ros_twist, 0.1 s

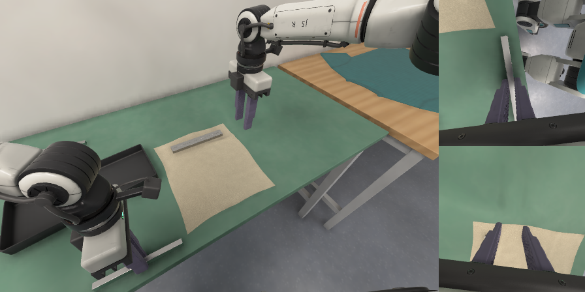R 583 -133 82, 0 0 -100, -94 -35 0, 40. L 243 145 15, -19 -7 -98, -92 -34 20, 11. Base. Camera 148 -9 453, 67 -8 -74, -11 -99 0

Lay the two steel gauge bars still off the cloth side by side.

right_twist: {linear: {x: 0.000, y: 0.000, z: 0.000}, angular: {x: 0.00, y: 0.00, z: 0.00}}
right_gripper: {position: 0.040}
left_twist: {linear: {x: 0.000, y: 0.000, z: 0.000}, angular: {x: 0.00, y: 0.00, z: 0.00}}
left_gripper: {position: 0.000}
cmd_vel: {linear: {x: 0.000, y: 0.000}, angular: {z: 0.00}}
